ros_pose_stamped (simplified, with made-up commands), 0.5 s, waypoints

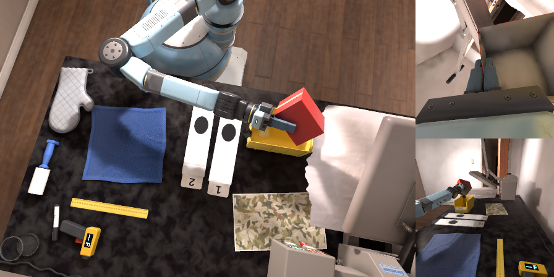R 473 -539 272, 97 -20 14, 24 68 -69, 7. Camera 252 -818 1106, -4 22 -97, 98 19 0
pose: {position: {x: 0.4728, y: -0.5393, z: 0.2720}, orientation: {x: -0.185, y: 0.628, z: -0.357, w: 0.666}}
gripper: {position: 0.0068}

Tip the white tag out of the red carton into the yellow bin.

pose: {position: {x: 0.4817, y: -0.5336, z: 0.2800}, orientation: {x: -0.215, y: 0.642, z: -0.363, w: 0.641}}
gripper: {position: 0.0045}
